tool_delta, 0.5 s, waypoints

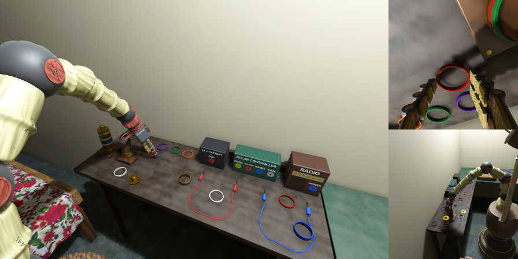R -231 598 740, 27 94 21, -63 0 78, 58. Camera 630, -1 53 85, 100 1 0

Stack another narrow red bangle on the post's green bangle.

R511543329485501458498
